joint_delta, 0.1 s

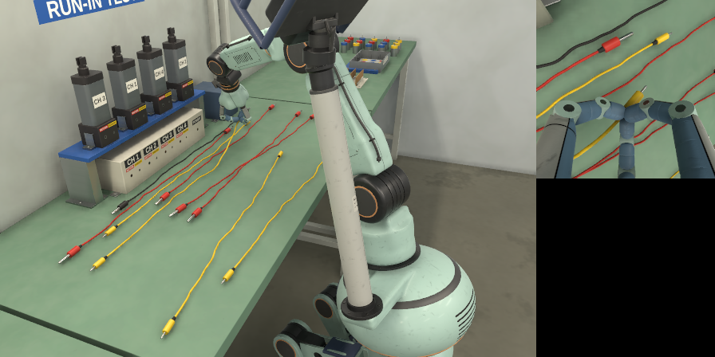R joints 6 14 82 -24 60 135, 569 -146 72, 16 -39 -91, -66 -73 20, 1, tips 0 -9 132, 6 3 129, -7 6 132. Torso joints 30. Base. Camera -434 888 631, 57 -67 -48, -77 -64 -3

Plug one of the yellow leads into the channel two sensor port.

R483459555536442379499t500510493i491495494m512491490 B500500500
